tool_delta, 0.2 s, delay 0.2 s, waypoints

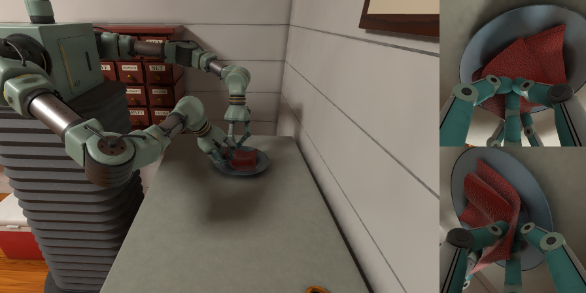R 26 450 761, 49 83 28, -87 48 11, 0, tips 0 -13 147, 5 2 147, -5 4 147. L 66 440 846, -1 97 -26, 100 0 -4, 0, tips 0 7 145, 7 -4 144, -7 -4 145. Camera 500, 0 47 88, 100 -1 0

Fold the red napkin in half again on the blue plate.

R500500500500500500537t500528482i467481468m534480468 L500470502500498500500t500497498i495503497m505503497
